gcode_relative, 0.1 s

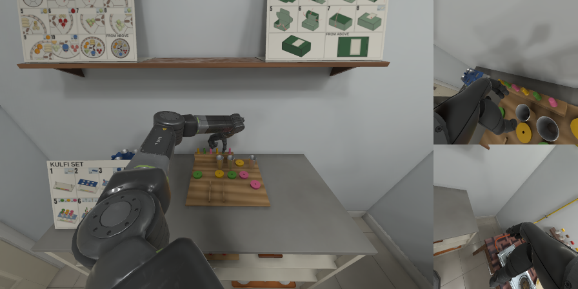R 354 -238 586, -1 1 -100, 100 0 -1, 96, tips 15 -12 123, 21 106 124, 4 106 125, -13 107 122, -28 104 102. L 479 569 164, -1 0 -100, 25 -97 0, 56, tips 15 -11 124, 24 -82 125, 7 -82 125, -10 -40 66, -21 -39 60. Base. Head 50 35. Camera 53 64 664, 52 63 -58, 77 -64 -1

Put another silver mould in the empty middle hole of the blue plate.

T2 G91 G1 X0.0 Y0.0 Z0.0 A0.0 B0.0 C0.0 S56.4
M100 (base) 1.4 -1.8 -0.1
